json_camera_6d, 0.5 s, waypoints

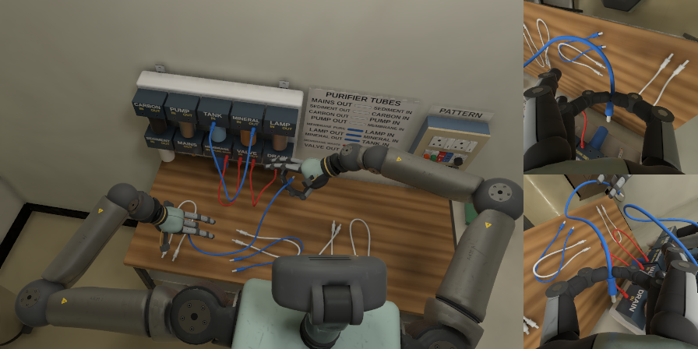R 67 33 1197, -78 34 53, -50 -85 -18, 2, tips 0 -12 129, 23 78 145, 0 8 130, -23 78 145. L -224 177 1234, 42 41 81, -91 17 38, 0, tips 0 10 129, 23 -77 145, 0 -8 131, -23 -77 146. Base. Camera 1329, 2 -56 -83
{"right": {"position": [0.067, 0.033, 1.197], "rotation": [-0.385, 0.407, -0.828, -0.499, -0.847, -0.184], "gripper": 0.002, "thumb": [0.000, -0.012, 0.129], "index": [0.023, 0.078, 0.145], "middle": [0.000, 0.008, 0.130], "ring": [-0.023, 0.078, 0.145]}, "left": {"position": [-0.224, 0.177, 1.234], "rotation": [-0.017, 0.895, -0.446, -0.906, 0.175, 0.385], "gripper": 0.000, "thumb": [0.000, 0.010, 0.129], "index": [0.023, -0.077, 0.145], "middle": [0.000, -0.008, 0.131], "ring": [-0.023, -0.077, 0.146]}, "base": [0.000, 0.000, 0.000]}

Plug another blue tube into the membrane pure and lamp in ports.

{"right": {"position": [0.041, 0.005, 1.181], "rotation": [-0.316, 0.638, -0.702, -0.653, -0.683, -0.327], "gripper": 0.000, "thumb": [0.000, -0.002, 0.123], "index": [0.023, 0.078, 0.145], "middle": [0.000, -0.008, 0.121], "ring": [-0.023, 0.079, 0.145]}, "left": {"position": [-0.229, 0.140, 1.295], "rotation": [-0.024, 0.897, -0.442, -0.898, 0.175, 0.404], "gripper": 0.000, "thumb": [0.000, -0.004, 0.119], "index": [0.023, -0.077, 0.145], "middle": [0.000, 0.016, 0.114], "ring": [-0.023, -0.076, 0.146]}, "base": [0.000, 0.000, 0.000]}
